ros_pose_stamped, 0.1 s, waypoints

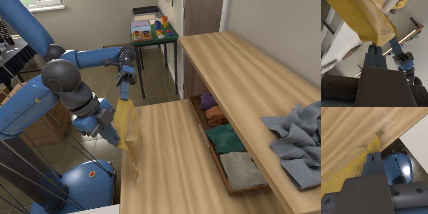R 467 -246 274, 26 -4 -97, -52 -85 -11, 2. L 490 -32 263, -13 -90 -41, 49 -42 76, 2. Base. Camera 590 -596 668, 5 76 -65, 99 -13 -8
right_pose: {position: {x: 0.4666, y: -0.2459, z: 0.2739}, orientation: {x: -0.952, y: 0.277, z: -0.131, w: 0.019}}
right_gripper: {position: 0.0021}
left_pose: {position: {x: 0.4898, y: -0.0316, z: 0.2629}, orientation: {x: 0.821, y: 0.180, z: -0.191, w: 0.508}}
left_gripper: {position: 0.0021}
base: {forward: 0.0000, left: 0.0000, turn_left: 0.000}

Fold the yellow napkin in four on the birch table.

right_pose: {position: {x: 0.4660, y: -0.2559, z: 0.2736}, orientation: {x: -0.953, y: 0.277, z: -0.124, w: 0.016}}
right_gripper: {position: 0.0037}
left_pose: {position: {x: 0.4891, y: -0.0406, z: 0.2626}, orientation: {x: 0.822, y: 0.174, z: -0.180, w: 0.512}}
left_gripper: {position: 0.0000}
base: {forward: 0.0003, left: 0.0000, turn_left: 0.000}
